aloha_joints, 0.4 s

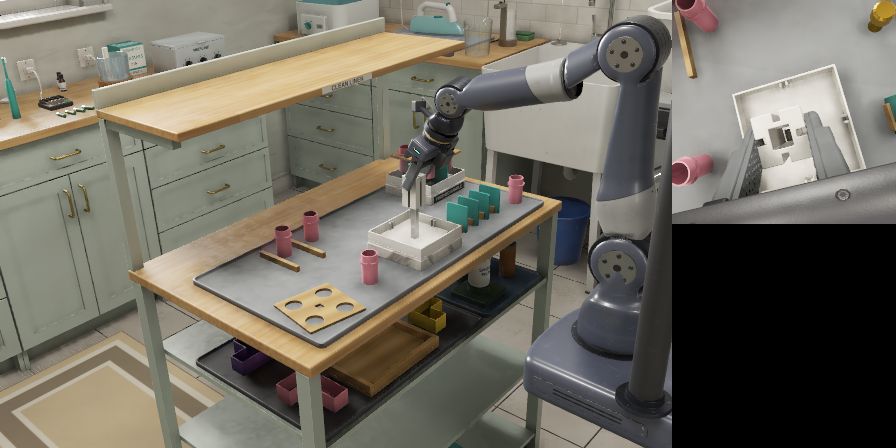R joints -8 10 95 -6 47 9, 512 30 174, 47 1 -88, 2 -100 0, 36. Torso joints 367. Base. Camera -414 1158 761, 65 -63 -42, -71 -70 -5
[-0.142, 0.175, 1.666, -0.098, 0.816, 0.164, 0.32, 0.367, 0.000, 0.000, 0.000]

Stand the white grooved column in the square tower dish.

[-0.142, 0.180, 1.679, -0.100, 0.798, 0.167, 0.25, 0.367, 0.000, 0.000, 0.000]
